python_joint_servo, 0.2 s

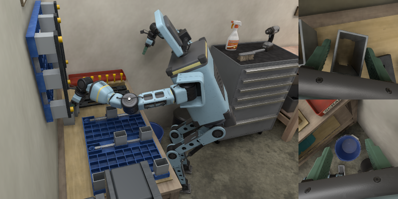R joints 138 76 -80 125 -87 93 44, 455 -350 228, 37 3 -93, 9 -100 0, 61. L joints 107 27 -60 52 -128 73 28, 777 312 75, 49 6 -87, 12 -99 0, 63. Torso joints 345. Base. Camera 104 1420 974, 13 -82 -56, -98 -19 5
right.servo_j([2.409, 1.326, -1.399, 2.176, -1.521, 1.624, 0.772])
right.gripper.move(0.061)
left.servo_j([1.870, 0.464, -1.048, 0.909, -2.242, 1.278, 0.488])
left.gripper.move(0.063)
torso.move(0.345)
base.move(0.000, 0.000, 0.000)

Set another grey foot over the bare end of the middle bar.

left.servo_j([1.870, 0.463, -1.049, 0.909, -2.246, 1.280, 0.498])
left.gripper.move(0.055)
